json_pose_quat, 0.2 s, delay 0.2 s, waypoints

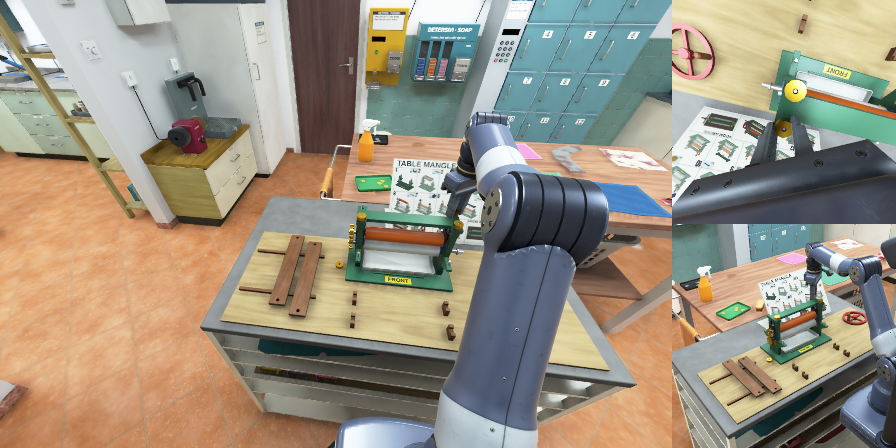R 615 -83 226, 0 0 -100, -53 85 0, 22. Base. Camera 25 165 662, 75 10 -66, 14 -99 0
{"arm": {"position": [0.615, -0.083, 0.226], "rotation": [0.000, 0.275, -0.961, 0.001], "gripper": 0.022}, "base": [0.000, 0.000, 0.000]}

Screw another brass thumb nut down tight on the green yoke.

{"arm": {"position": [0.615, -0.083, 0.227], "rotation": [0.001, 0.038, -0.999, 0.001], "gripper": 0.017}}
